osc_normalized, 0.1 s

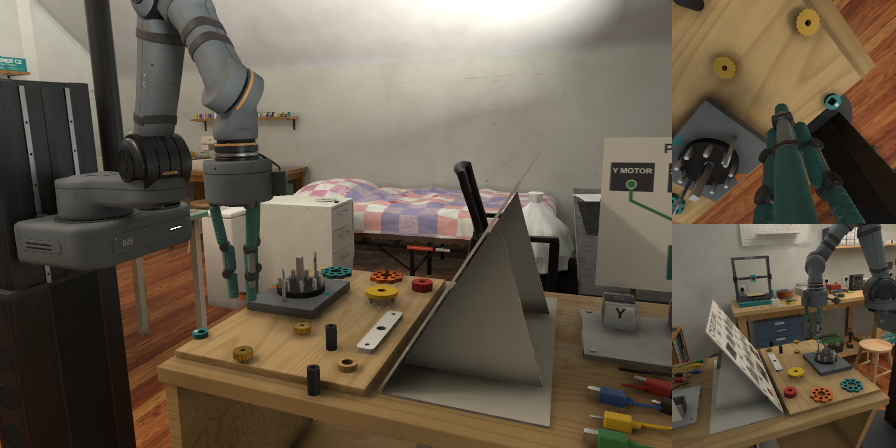R 456 -85 75, 1 0 -100, -5 -100 0, 22. Base. Camera 891 -716 330, -40 90 -20, 92 40 -2

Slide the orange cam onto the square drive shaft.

[0.021, 0.115, 0.076, 0.003, -0.010, 0.101, 0.72, 0.000, 0.000, 0.000]
